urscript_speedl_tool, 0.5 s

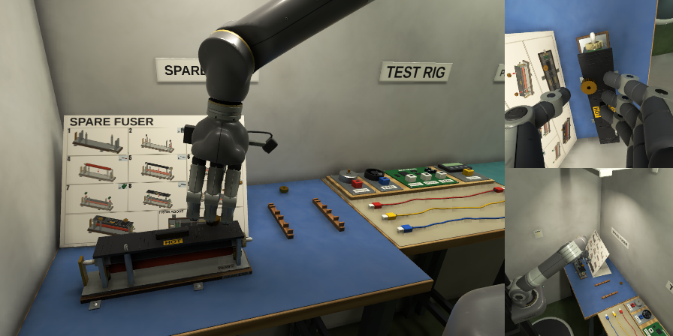R -69 299 511, -13 99 0, 2 0 -100, 47, tips 0 -40 176, 30 29 178, 0 30 178, -30 29 178. Camera 440, 1 39 92, 100 -3 0

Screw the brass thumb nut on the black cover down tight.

speedl(in_tool([-0.001, -0.001, -0.002, -0.02, 0.09, -0.13]), a=5)
rq_move(193)
set_thumb([0.000, 0.006, 0.000])
set_index([0.000, -0.002, 0.001])
set_middle([0.000, 0.000, 0.000])
set_ring([0.000, -0.003, 0.000])
